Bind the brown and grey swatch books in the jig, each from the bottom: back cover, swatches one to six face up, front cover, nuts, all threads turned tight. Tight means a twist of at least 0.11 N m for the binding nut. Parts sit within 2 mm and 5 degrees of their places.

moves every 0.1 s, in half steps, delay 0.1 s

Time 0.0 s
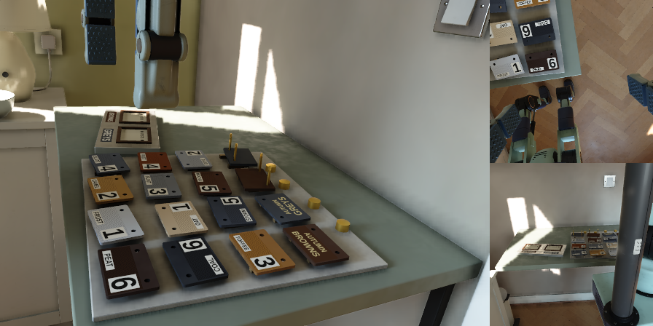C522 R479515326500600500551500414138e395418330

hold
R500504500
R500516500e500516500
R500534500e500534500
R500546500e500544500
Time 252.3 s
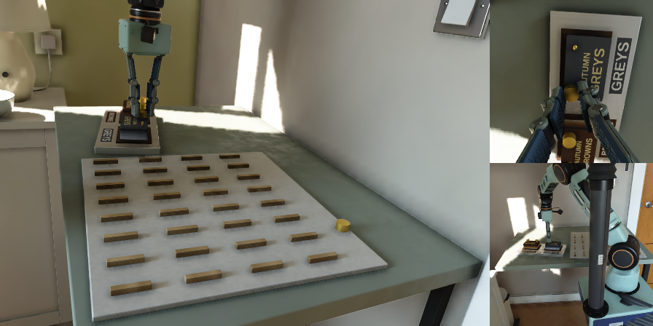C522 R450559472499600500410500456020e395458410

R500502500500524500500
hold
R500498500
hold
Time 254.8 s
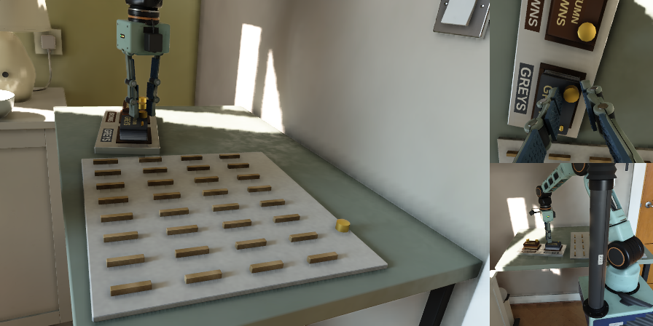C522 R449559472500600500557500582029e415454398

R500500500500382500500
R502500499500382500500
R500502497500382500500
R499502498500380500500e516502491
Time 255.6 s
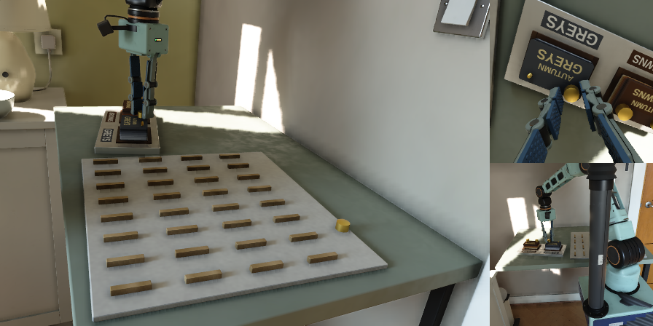C522 R449559472500600500420500560020e422455395

hold
hold
R499502498501508502493
R499502498501550502504
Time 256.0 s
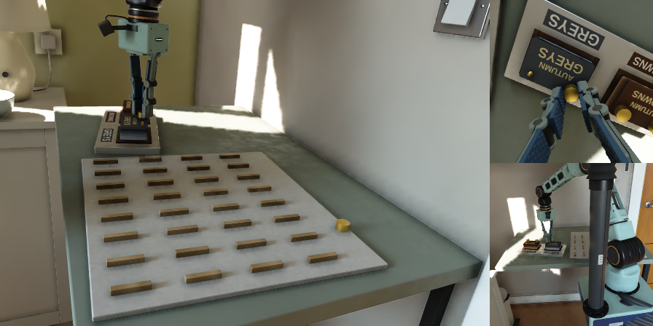C522 R449559472500600500421500561020e422455395

R500502500500594500500
R500502500498614501500
R500502500498618501500
R500502500500618500500
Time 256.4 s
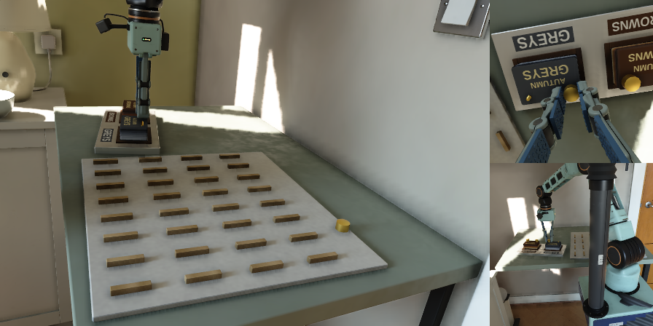C522 R449559472499600500488499599020e418454397

R500502500499620498500
R500502500498618501500e475500516
R500502500498620501500
R500502500498620501500
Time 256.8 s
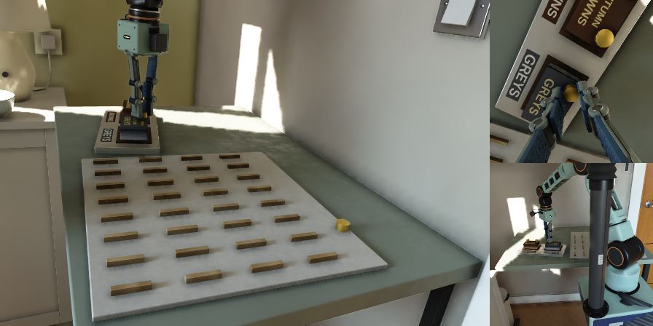C522 R449559472499600501562500578020e414454398

R500502500497618500500
R500502500497618500500
R500502500498618501500
R500502500500620500500
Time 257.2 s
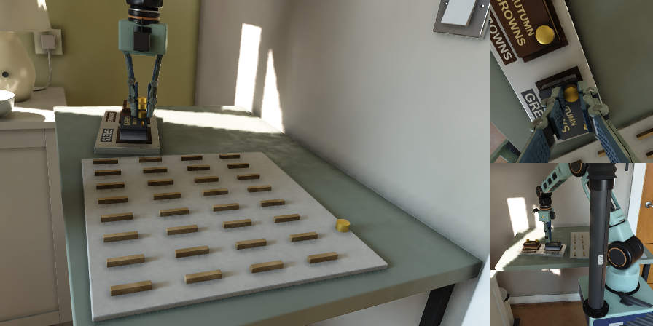C522 R449559472500600500600500500020e410454401

R500502500500620500500
R500502500498620501500e475504516
R502502499498618501500
R502502499498618501500
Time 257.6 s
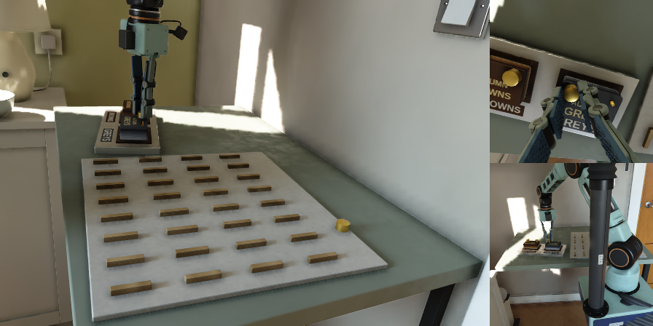C522 R449559472499600500562500422020e405454403

R502502499500620500500
R502502499498618501500
R502502499498618501500
R502502499497618500500e471512519
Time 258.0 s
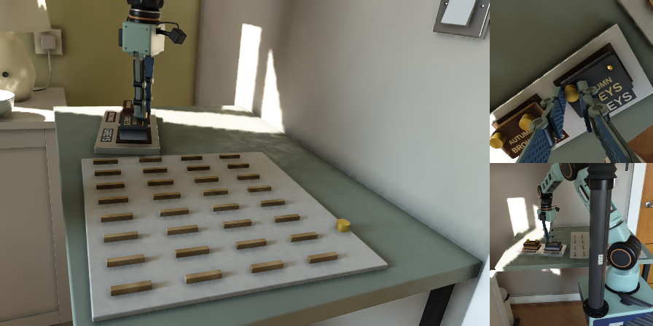C522 R449559472499600501477501403020e400455406

R500502497497618500500
R500502497497618500500
R500502497498610501510
R502502499498570501509
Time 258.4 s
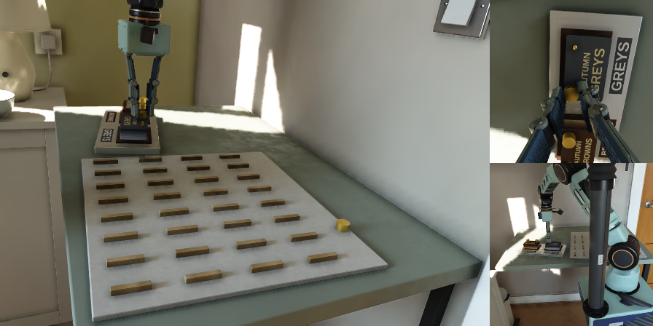C522 R450559472500600501406500465023e394458410

R500502500497524500500
hold
R498500501500490500500
R500498500503448500500
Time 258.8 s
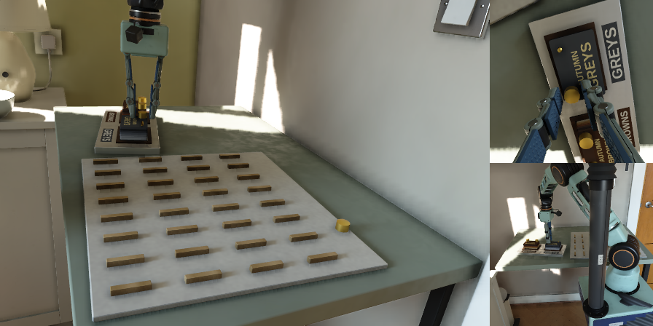C522 R450560472500600500403500475029e393459411

R500498500502406499500
R500498500502386499500
R501500502502380499500e522494489
R503500500502380499500
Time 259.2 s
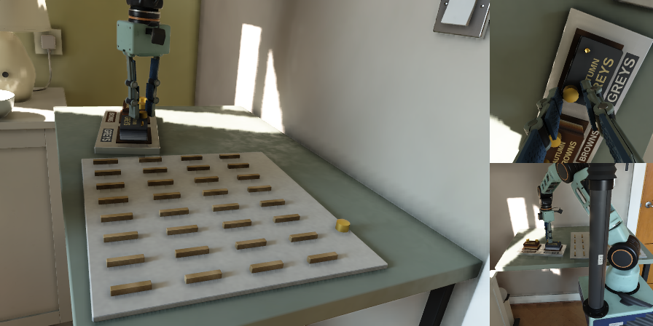C522 R450559472500600500451500413029e398456408

R498500501500380500500
R498500501500382500500
R500500500502382499500
R500500500502382499500
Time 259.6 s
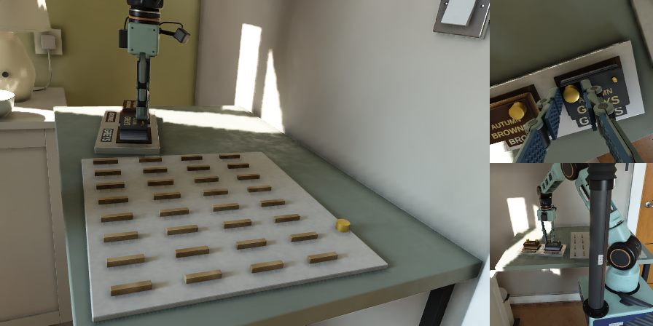C522 R449560472500600500527500404029e402455405

R500498500500380500500
R500498503500380500500
R498500501501382502500
R500500500501382502500
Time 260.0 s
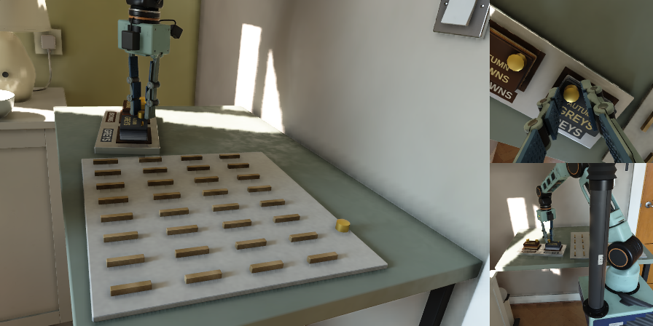C522 R449559472500600500593500462029e407454402

R502500499502382499500e515498493
R500500500502382499500
R497500500500382500500
R500500500500382500500
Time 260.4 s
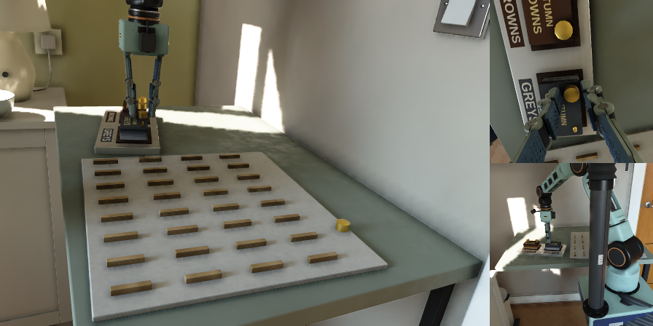C522 R449559472500600500587500549029e411454400

R500500500500382500500
R500500500502382499500
R500500500502380499500
R499500498500380500500
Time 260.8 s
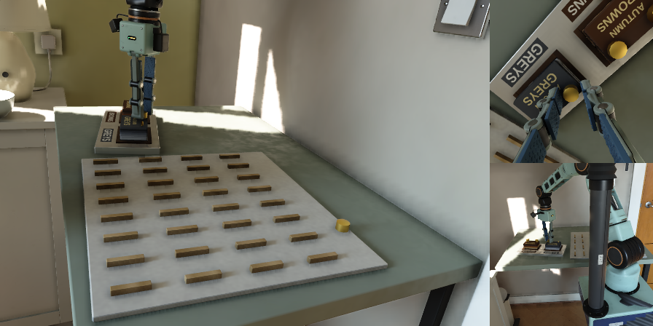C522 R449559472500600500516500599029e416454398

R499502498500382500500
R502502499500384500500
R502500499500390500485e516502494
R501500502500432500500
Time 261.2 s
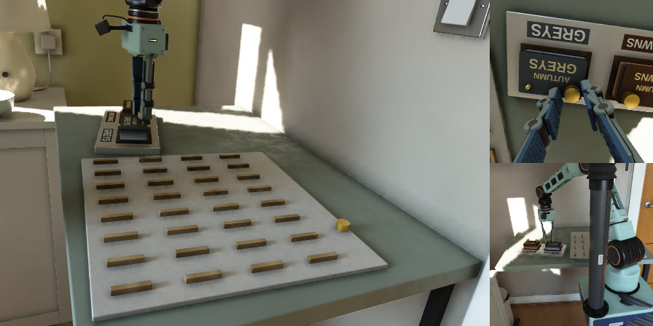C522 R449559472500600500427500568028e422455395

R498500501500474500500
hold
hold
R502500499500502500494
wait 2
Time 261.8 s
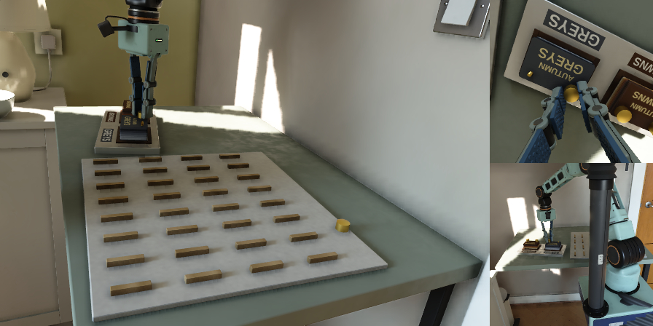C522 R449559472500600500420500560019e422455395

R500500500500550500500
R499500498500600500500
R499500498500616500500
R500500500500618500500
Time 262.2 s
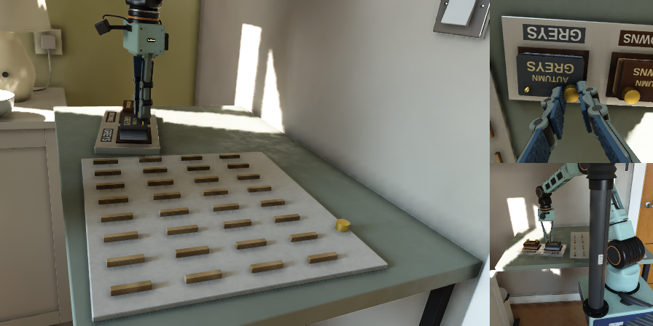C522 R449559472500600500456500590019e420454396

R500500500498620501500
R500502500498620501500
R500500500500618500500
R500500500500618500500e473500512
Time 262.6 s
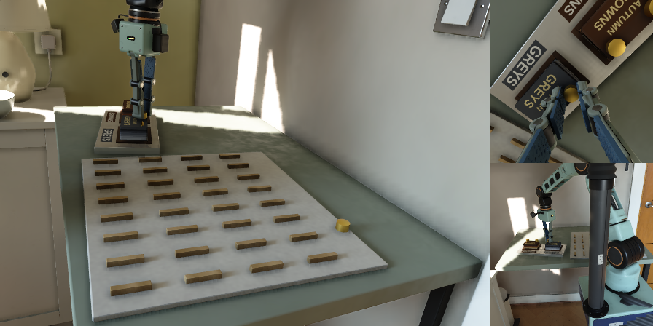C522 R449560472499600500543500590019e416454398

R500500500500618500500
R500500500497620500500
R500500500498620501500
R500502500498618501500
